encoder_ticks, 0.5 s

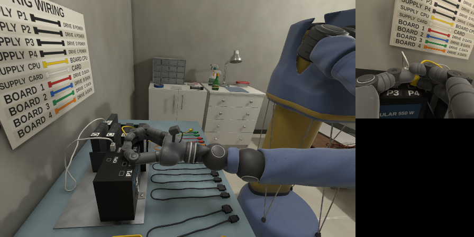R joints 66 -1 110 106 -17 -4 20, 380 -1009 968, -19 -98 4, -97 20 15, 0, tips 0 -11 158, 15 -1 158, -15 13 160. Torso joints 683. Base. Camera 788 -901 1231, -91 9 -41, 7 100 7
2803,2041,3295,3259,1853,2004,2279,0,0,-11,158,15,-1,158,-15,13,160,683,0,0,2048

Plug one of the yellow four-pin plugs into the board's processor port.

2810,2044,3305,3255,1845,2011,2294,0,0,0,151,15,-7,154,-15,2,154,683,0,0,2048
